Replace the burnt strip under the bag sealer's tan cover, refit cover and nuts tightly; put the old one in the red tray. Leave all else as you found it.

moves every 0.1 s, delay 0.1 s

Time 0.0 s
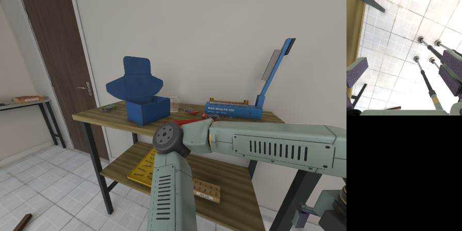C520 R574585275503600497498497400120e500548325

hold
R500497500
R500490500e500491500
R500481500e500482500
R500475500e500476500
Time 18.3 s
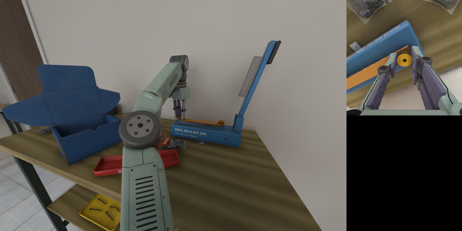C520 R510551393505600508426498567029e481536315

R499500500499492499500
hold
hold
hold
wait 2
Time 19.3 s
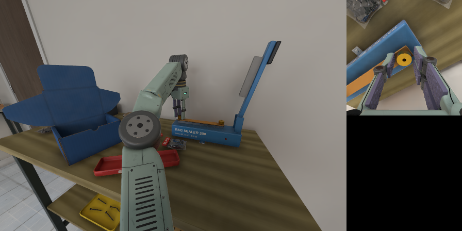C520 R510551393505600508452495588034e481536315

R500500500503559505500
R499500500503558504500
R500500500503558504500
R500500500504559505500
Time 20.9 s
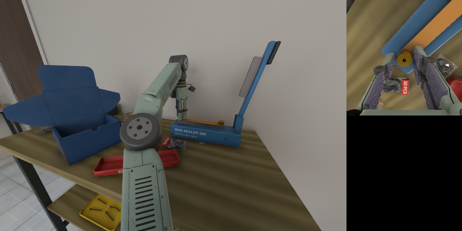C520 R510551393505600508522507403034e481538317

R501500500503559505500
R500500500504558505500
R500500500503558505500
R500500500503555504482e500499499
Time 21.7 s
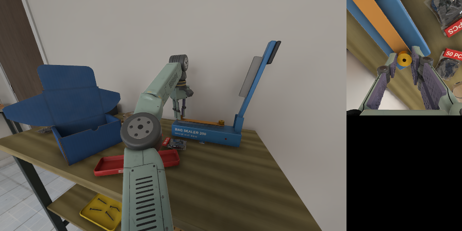C520 R510551393505600508419509443025e481538316

R500500501497444495500
R500500501497442495500
R500500501497441495500
R500500501497442495500
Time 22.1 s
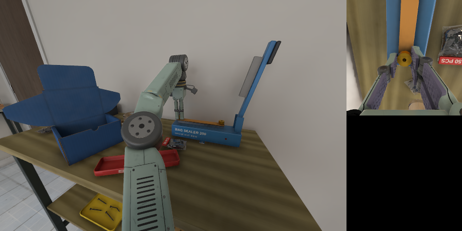C520 R510551393505600507483508402024e482537316

R500500501497442495500
R500500501497442495500
R500500501497441495500e498500500
R500499501497441495500
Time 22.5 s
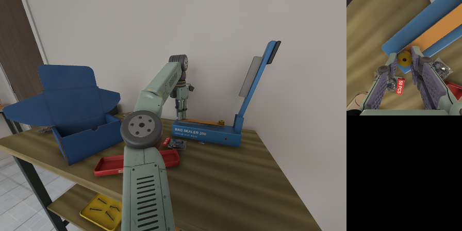C520 R510551393505600508568502427024e481536315

R501499501497442495500
R501499501497443495500e501501499
R501499501498442494500
R501499501498441493500e498503501
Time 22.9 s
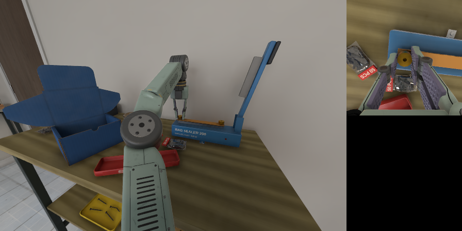C520 R510551393504600508600496501024e481536315

R501499501498442493500
R501499501497442493500
R501499501498442494500e497500500
R501499501498442494500
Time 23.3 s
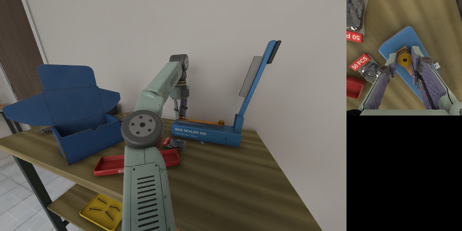C520 R510550393504600507567492574024e482536315

R500499501498441494500
R500499501498443494500e497501500
R500499501498443494500
R501499501498442495500
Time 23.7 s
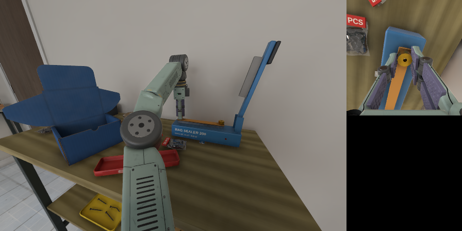C520 R510551393505600508490493599024e481536315

R500499501497442495500e500501500
R500499501497444495510
R500500501498461496500
R500500501499478498500
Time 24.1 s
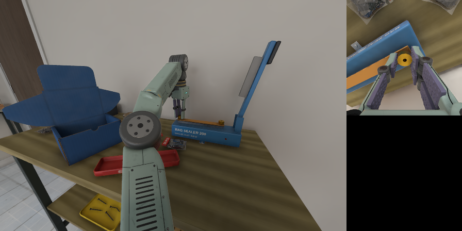C520 R510551393505600508426499567028e481536315

hold
R501500500500498500500
hold
hold
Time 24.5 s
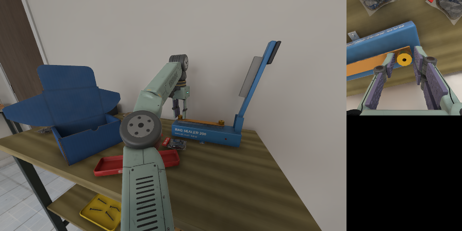C520 R510551393505600508421499562034e481536315

hold
hold
R500500500501523502500
R499500500502546504500
R499500500503557505500
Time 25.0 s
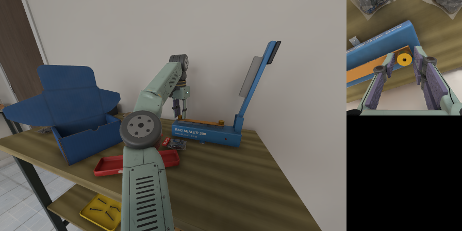C520 R510551393505600508443496582034e481537315

R499500500504559505500
R500500500503558504500
R500500500503559505500
R500500500503558505500
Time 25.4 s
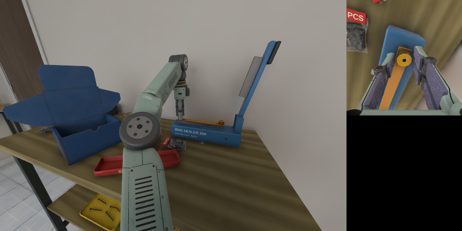C520 R510551393506600508512491599034e481537316

R500500500504559505500
R499500500503558505500
R499500500503558505500e501499499
R500500500503559505500
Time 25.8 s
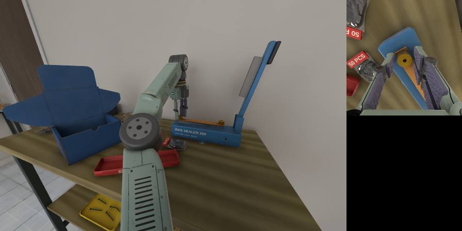C520 R510551393505600508581491558034e481538316

R500499500504559505500
R500500501503557505500
R500500501503558505500e501499499
R501500500503558504500
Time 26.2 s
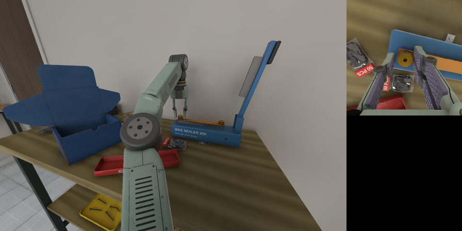C520 R510550393505600508598497478034e481538316

R500500500503558504500
R500500500503559505500
R500501501504559505500e500498499
R500500500504557505500
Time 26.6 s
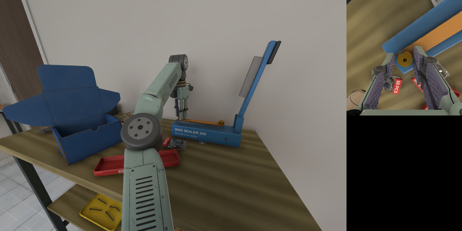C520 R510550393505600508549504413034e481538316

R500499500503557505500
R501500500503557505500
R501501500503559505500e499499500
R499500500503558505500
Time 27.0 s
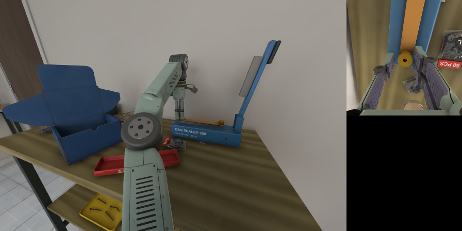C520 R510551393505600508461510409034e481538316

R500499499503555504482
R501500500502540503500
hold
R500500500499486499500
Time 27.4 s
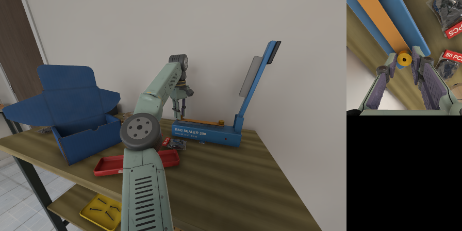C520 R510550393506600508418509443026e481538316

R500500500498458497500
R500500500497444495500
R500500500497442495500
R500499501497441495500
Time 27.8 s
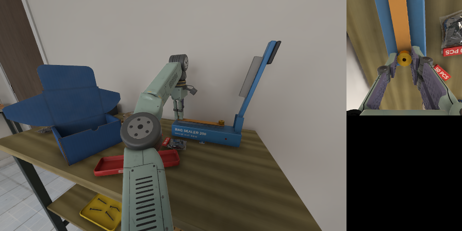C520 R510551393505600508472509404024e481537316

R500499501497442495500
R500499501498442495500
R500500501498442495500
R500499501497442495500
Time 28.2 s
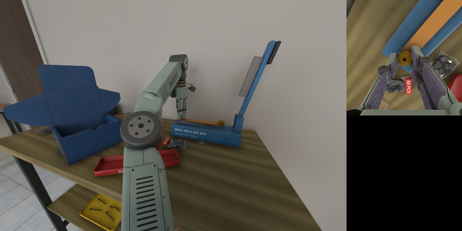C520 R510550393505600508543505410024e481537316

R500499501497442494500
R500499501497442495500e501501500
R500500501497441494500
R500500501497442494500
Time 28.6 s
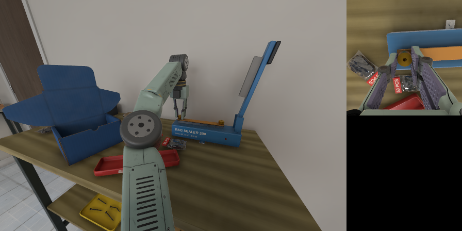C520 R510550393504600508598497480024e481536315

R500500501497442494500e499502501
R500499501497441494500
R501500501498441494500
R500500501498442494500e497501499
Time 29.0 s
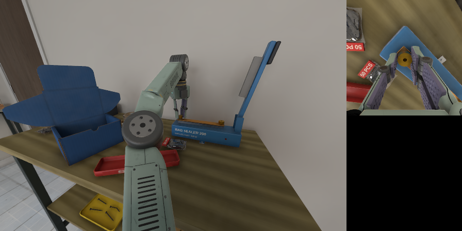C520 R510551393504600507581493559024e482536315

R500500501498442494500
R500500501498443494500
R500500501498442494500e496501500
R500500501498442495500
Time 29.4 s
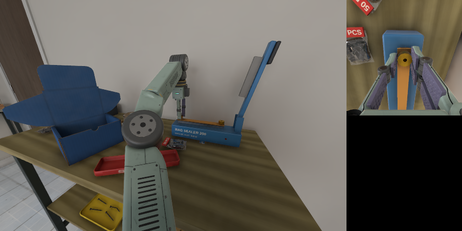C520 R510550393505600507512492599024e482536315

R500499501498441495500
R500499501498441495500e498501501
R500499501497445495500
R500497501498461496500
